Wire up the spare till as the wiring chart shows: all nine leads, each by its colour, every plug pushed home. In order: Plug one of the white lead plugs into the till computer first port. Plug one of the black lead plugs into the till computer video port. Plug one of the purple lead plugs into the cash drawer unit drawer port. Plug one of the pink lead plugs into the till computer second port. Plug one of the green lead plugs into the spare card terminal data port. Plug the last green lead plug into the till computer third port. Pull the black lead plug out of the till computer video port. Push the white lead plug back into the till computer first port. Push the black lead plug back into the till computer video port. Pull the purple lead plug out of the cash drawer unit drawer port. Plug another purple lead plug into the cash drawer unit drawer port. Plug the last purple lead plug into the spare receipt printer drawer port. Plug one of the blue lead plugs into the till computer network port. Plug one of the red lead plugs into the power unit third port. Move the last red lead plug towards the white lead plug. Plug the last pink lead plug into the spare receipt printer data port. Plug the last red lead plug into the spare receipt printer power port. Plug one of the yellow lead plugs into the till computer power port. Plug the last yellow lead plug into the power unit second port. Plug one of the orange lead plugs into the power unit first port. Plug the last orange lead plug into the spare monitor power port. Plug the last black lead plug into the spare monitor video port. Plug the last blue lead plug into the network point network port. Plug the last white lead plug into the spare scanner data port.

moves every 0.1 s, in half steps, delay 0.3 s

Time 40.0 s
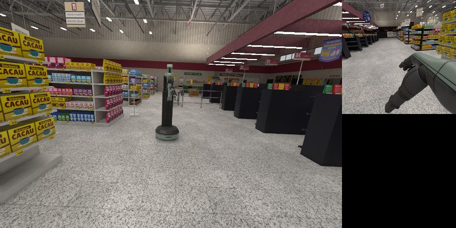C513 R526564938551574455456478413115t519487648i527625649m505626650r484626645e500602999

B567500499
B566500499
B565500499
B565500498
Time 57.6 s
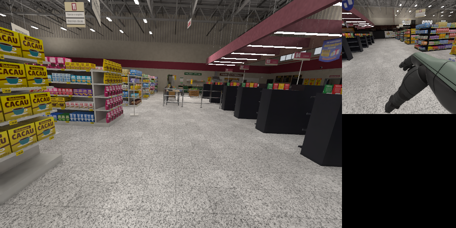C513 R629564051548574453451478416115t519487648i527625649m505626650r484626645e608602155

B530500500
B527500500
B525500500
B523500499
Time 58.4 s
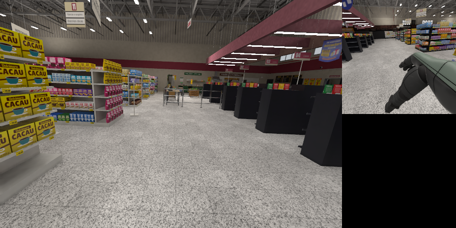C513 R632564024548574453451478416115t519487648i527625649m505626650r484626645e611602127

B509500500
B507500500
B504500500
B502500500
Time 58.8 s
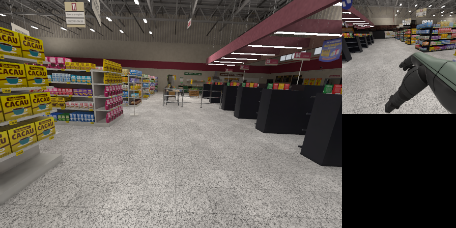C513 R633564017548574453451478416115t519487648i527625649m505626650r484626645e611602121

B502500500
B504500500
B507500500
B510500500
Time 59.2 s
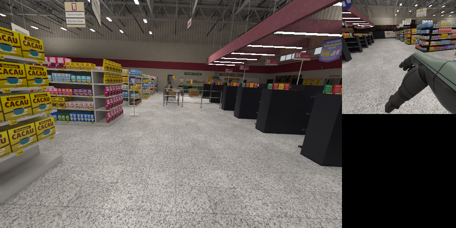C513 R633564015548574453451478416115t519487648i527625649m505626650r484626645e612602119

B512500500
B515500500
B518500500
B521500500
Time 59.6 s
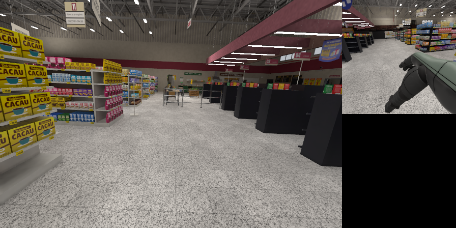C513 R633564013548574452451478416115t519487648i527625649m505626650r484626645e612602116

B523500500
B526500500
B528500500
B531500500
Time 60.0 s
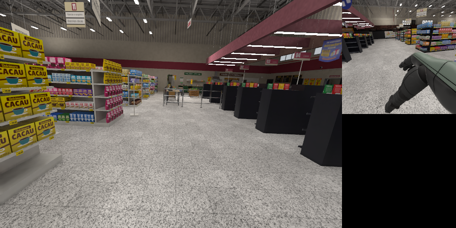C513 R634564005548574452451478416115t519487648i527625649m505626650r484626645e613602108

B533500500
B536500500
B538500500
B541500500
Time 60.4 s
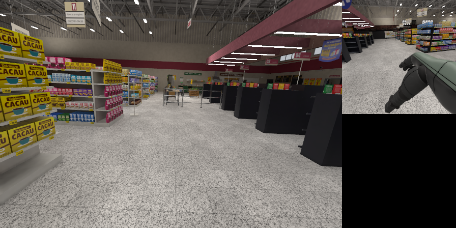C513 R635564000548574452451478416115t519487648i527625649m505626650r484626645e614602096

B543500500
B544500500
B546500500
B549500500
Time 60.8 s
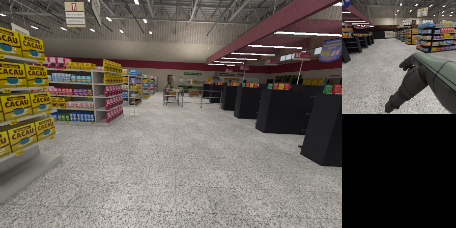C513 R637564000548574452451478416115t519487648i527625649m505626650r484626645e616602079

B551500500
B552500500
B554500500
B556500500
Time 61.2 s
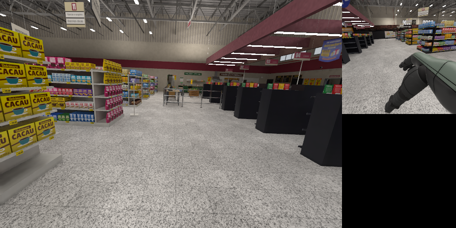C513 R639564000548574452451478416115t519487648i527625649m505626650r484626645e618602058

B557500500
B558500500
B560500500
B561500500
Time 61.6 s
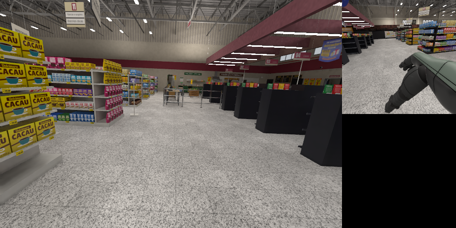C513 R641564000548574453451478416115t519487648i527625649m505626650r484626645e620602034

B562500500
B563500500
B564500500
B565500500
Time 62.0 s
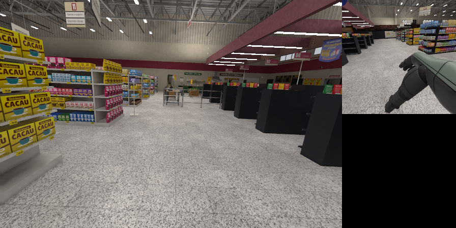C513 R644564000548574453451478416115t519487648i527625649m505626650r484626645e623602007

B566500500
B566500500
B567500500
B567500500
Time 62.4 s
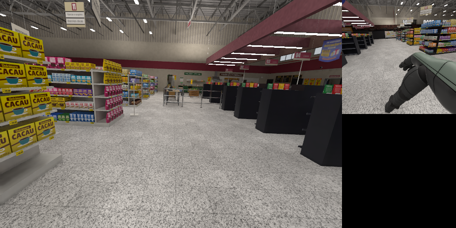C513 R647564000548574453451478416115t519487648i527625649m505626650r484626645e626602000

B567500500
B567500500
B568500500
B567500500
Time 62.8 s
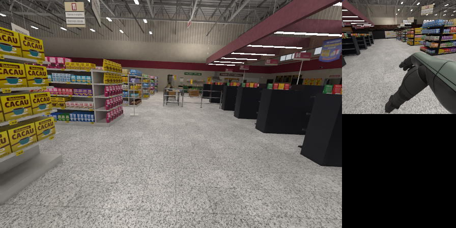C513 R650564000548574453451478416115t519487648i527625649m505626650r484626645e629602000

B567500500
B567500500
B566500500
B565500500
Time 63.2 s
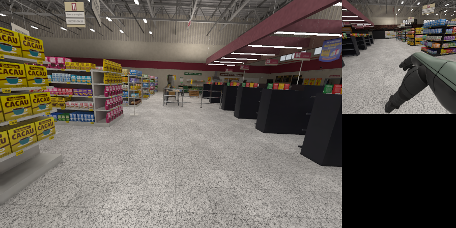C513 R653564000548574453451478416115t519487648i527625649m505626650r484626645e632602000

B565500500
B564500500
B563500500
B562500500
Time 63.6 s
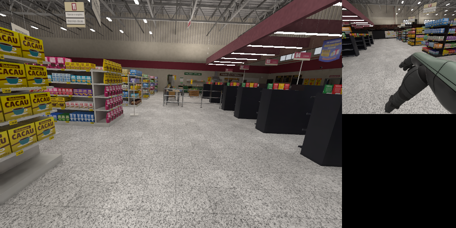C513 R656564000548574453451478416115t519487648i527625649m505626650r484626645e635602000

B561500500
B560500500
B559500500
B557500500
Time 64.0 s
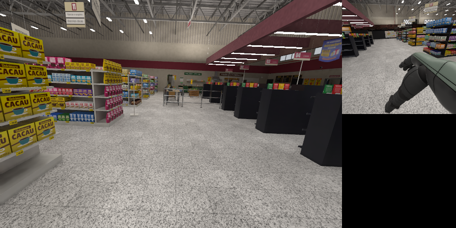C513 R659564000548574453451478416115t519487648i527625649m505626650r484626645e638602000

B555500500
B554500500
B552500500
B550500500
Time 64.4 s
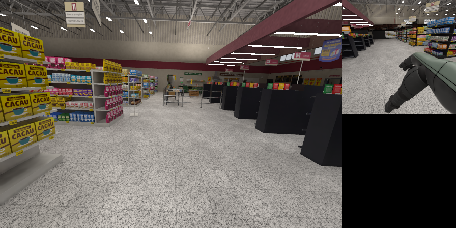C513 R662564000548574453451478416115t519487648i527625649m505626650r484626645e641602000

B549500500
B547500500
B545500500
B542500500
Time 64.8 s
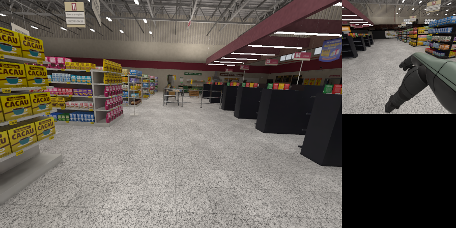C513 R664564000548574453451478416115t519487648i527625649m505626650r484626645e643602000

B540500500
B538500500
B536500500
B533500500
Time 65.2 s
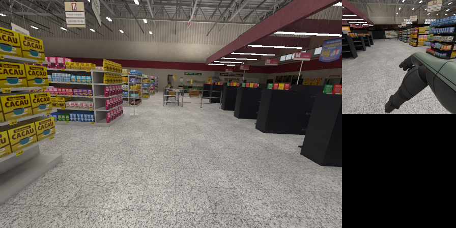C513 R666564000548574453451478416115t519487648i527625649m505626650r484626645e645602000

B530500500
B528500500
B526500500
B523500500
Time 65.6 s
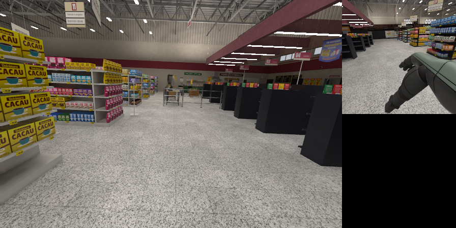C513 R668564000548574453451478416115t519487648i527625649m505626650r484626645e647602000

B520500500
B518500500
B515500500
B512500500
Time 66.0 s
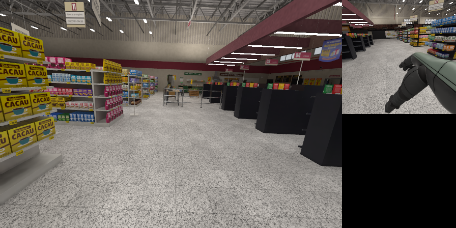C513 R669564000548574453451478416115t519487648i527625649m505626650r484626645e648602000

B510500500
B507500500
B504500500
hold
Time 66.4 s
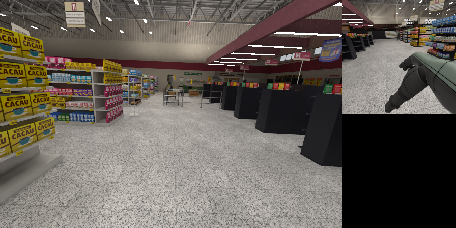C513 R670564000548574453451478416115t519487648i527625649m505626650r484626645e649602000

hold
hold
hold
hold
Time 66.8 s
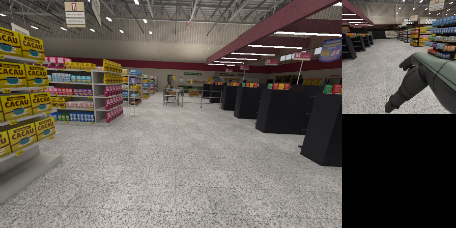C513 R670564000548574453451478416115t519487648i527625649m505626650r484626645e649602000

B501500500
B503500500
B506500500
B509500500
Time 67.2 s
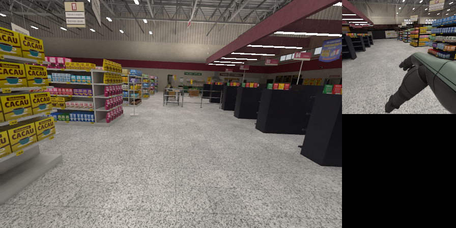C513 R670564000548574453451478416115t519487648i527625649m505626650r484626645e649602000

B512500500
B514500500
B517500500
B520500501
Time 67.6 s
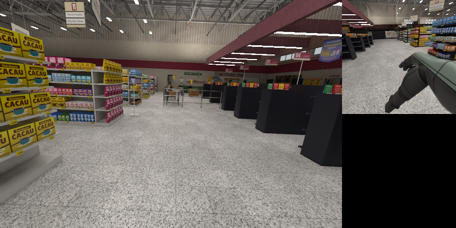C513 R670564000548574452451478416115t519487648i527625649m505626650r484626645e649602000

B523500501
B526500500
B529500500
B531500500
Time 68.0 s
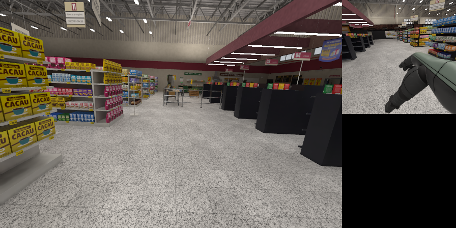C513 R671564000548574452451478416115t519487648i527625649m505626650r484626645e650602000

B533500501
B536500501
B539500500
B541500500
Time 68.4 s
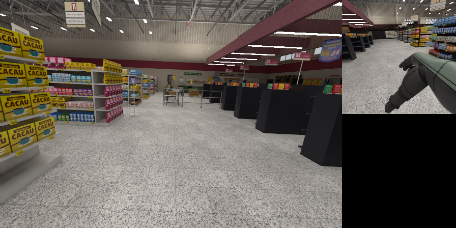C513 R673564000548574453451478416115t519487648i527625649m505626650r484626645e651602000

B543500501
B545500501
B548500501
B550500501
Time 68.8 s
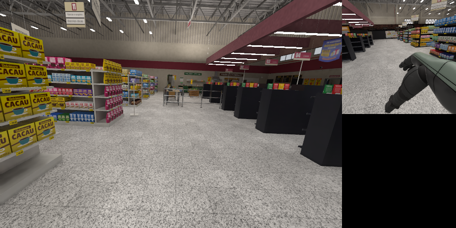C513 R675564000548574453451478416115t519487648i527625649m505626650r484626645e653602000

B551500500
B553500500
B555500501
B557500501
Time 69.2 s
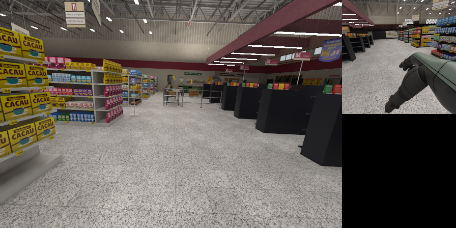C513 R677564000549574453452478415115t519487648i527625649m505626650r484626645e656602000

B558500501
B560500501
B561500501
B562500501
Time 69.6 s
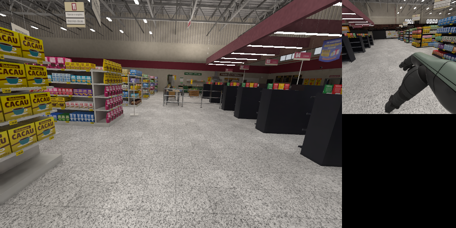C513 R680564000549574453452478415115t519487648i527625649m505626650r484626645e658602000

B563500501
B564500501
B564500500
B565500500
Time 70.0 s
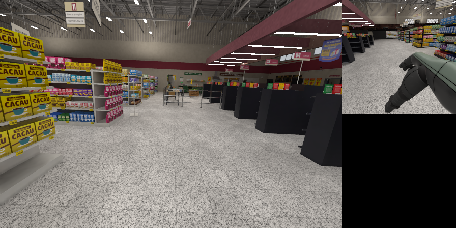C513 R683564000549574453452478415115t519487648i527625649m505626650r484626645e661602000

B566500501
B567500501
B567500501
B567500501
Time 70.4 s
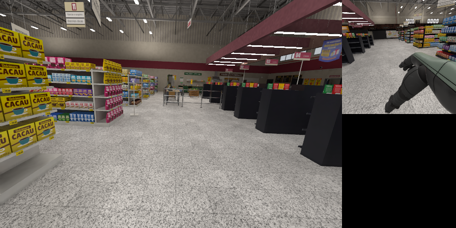C513 R687564000549574453452478415115t519487648i527625649m505626650r484626645e665602000

B567500501
B567500501
B567500501
B567500501
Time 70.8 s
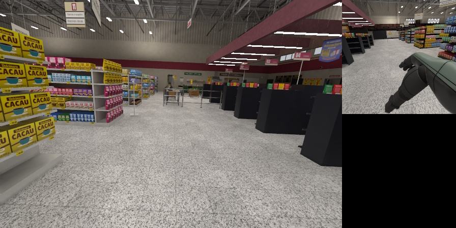C513 R691564000549574453452478415115t519487648i527625649m505626650r484626645e668602000

B566500501
B565500501
B565500501
B564500501
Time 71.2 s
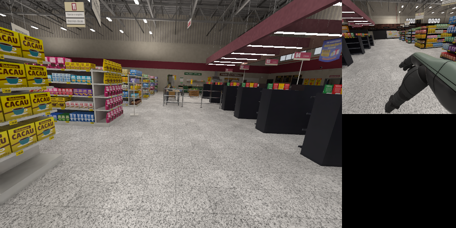C513 R695564000549574453453478415115t519487648i527625649m505626650r484626645e672602000

B563500501
B562500501
B561500501
B560500500
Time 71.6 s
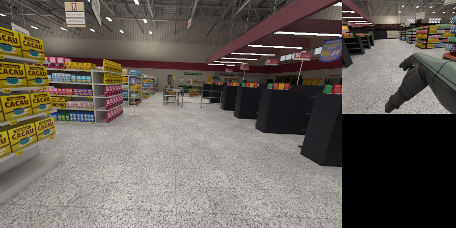C513 R699564000549574454453478415115t519487648i527625649m505626650r484626645e675602000

B559500500
B557500501
B555500501
B553500501
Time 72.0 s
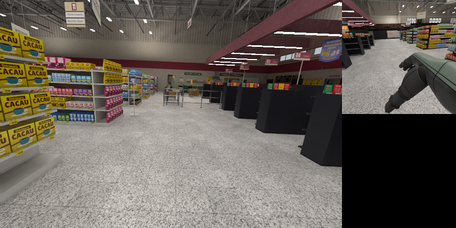C513 R702564000549574454453478415115t519487648i527625649m505626650r484626645e679602000

B552500501
B550500501
B548500500
B546500500
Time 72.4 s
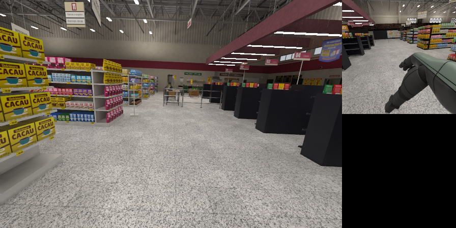C513 R706564000549574454453478414115t519487648i527625649m505626650r484626645e682602000

B543500501
B541500501
B539500500
B536500500
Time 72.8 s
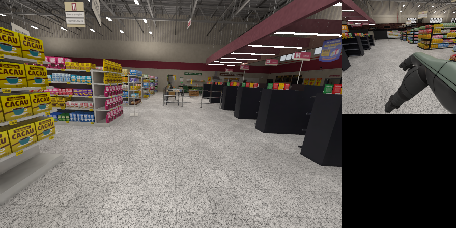C513 R709564000549574454453478414115t519487648i527625649m505626650r484626645e685602000

B534500501
B531500501
B529500500
B526500500
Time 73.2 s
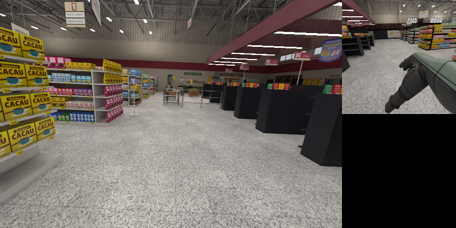C513 R711564000549574454453478414115t519487648i527625649m505626650r484626645e687602000

B523500500
B520500500
B518500500
B515500500
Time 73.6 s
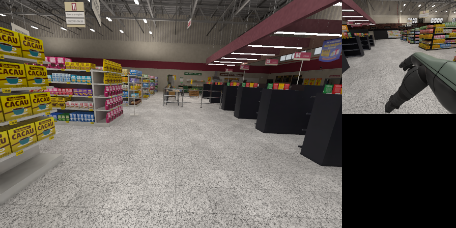C513 R713564000550574454454478414115t519487648i527625649m505626650r484626645e689602000

B512500500
B509500500
B507500500
hold
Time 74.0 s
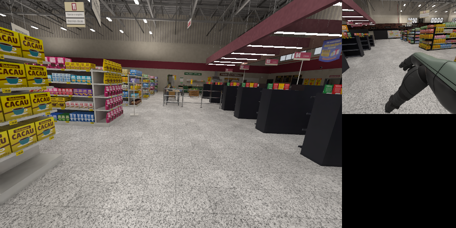C513 R714564000550574454454478414115t519487648i527625649m505626650r484626645e690602000

B501500500
B503500500
B507500500
B510500500
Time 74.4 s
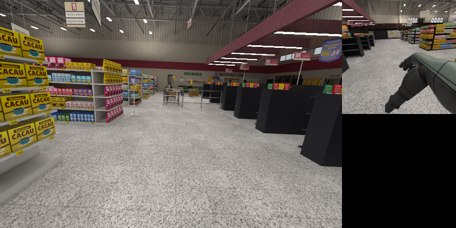C513 R715564000550574454454478414115t519487648i527625649m505626650r484626645e690602000

B513500500
B517500501
B521500501
B524500501
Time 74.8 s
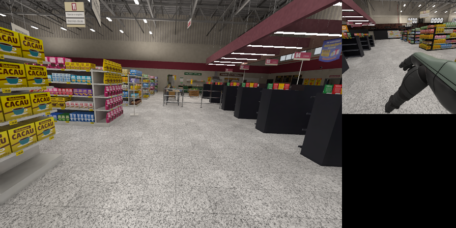C513 R715564000550574454454478414115t519487648i527625649m505626650r484626645e691602000

B527500501
B530500501
B534500501
B537500501
